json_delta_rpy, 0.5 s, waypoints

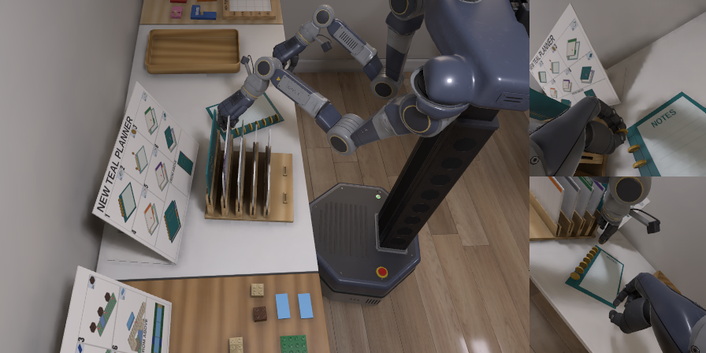R 415 -233 95, 7 4 -100, 88 46 8, 0, tips 15 36 124, 16 59 125, 7 43 74, -10 40 66, -22 40 59. L 566 -14 60, 4 3 -100, -84 -54 -5, 0, tips 15 -39 124, 23 -53 126, 6 -54 125, -10 -43 56, -22 -42 51. Base. Camera 393 879 1075, 3 -57 -82, -99 -11 4

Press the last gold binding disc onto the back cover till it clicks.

{"right": {"rotation": {"roll": -0.1, "pitch": 0.0, "yaw": 0.0}, "grip": 0.01, "thumb": {"thumb_x": 0.1, "thumb_y": -0.2, "thumb_z": 0.0}, "index": {"index_x": -0.1, "index_y": 0.0, "index_z": 0.0}, "middle": {"middle_x": 0.0, "middle_y": 0.0, "middle_z": -0.6}, "ring": {"ring_x": 0.0, "ring_y": -0.1, "ring_z": 0.0}, "little": {"little_x": 0.4, "little_y": 0.3, "little_z": -0.8}}, "left": {"position": {"x": 0.1, "y": 1.2, "z": -13.6}, "rotation": {"roll": -0.4, "pitch": -0.4, "yaw": 0.5}, "thumb": {"thumb_x": 1.4, "thumb_y": -8.9, "thumb_z": -3.0}, "index": {"index_x": -1.3, "index_y": 5.7, "index_z": -2.1}, "middle": {"middle_x": -0.2, "middle_y": 4.2, "middle_z": -1.9}, "ring": {"ring_x": -0.1, "ring_y": -0.2, "ring_z": -0.2}, "little": {"little_x": 0.3, "little_y": 0.0, "little_z": 0.1}}}
